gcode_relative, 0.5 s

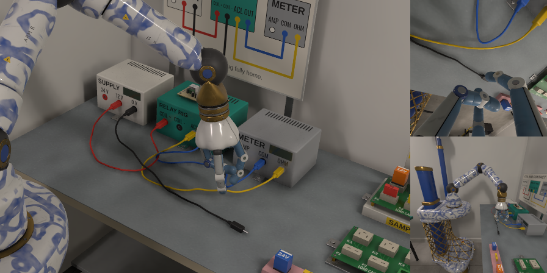R 482 -218 83, 0 -21 -98, 2 -98 21, 33, tips 0 27 108, 20 11 147, -20 11 147. Base. Camera -469 -754 863, 72 45 -53, 55 -83 6

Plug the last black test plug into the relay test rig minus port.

G91 G1 X-8.9 Y-31.5 Z-47.4 A1.4 B0.3 C-6.7 S32.8
